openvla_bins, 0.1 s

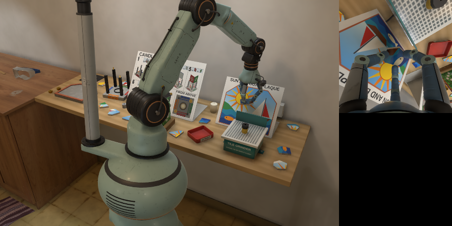R 357 -66 1429, 3 86 51, -99 -2 10, 38, tips 0 -25 147, 24 14 147, -25 13 148. Base. Camera 848, -2 -86 -51

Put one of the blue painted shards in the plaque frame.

108 124 135 128 128 128 42 128 128 128 128 128 128 128 128 128 128 128 128
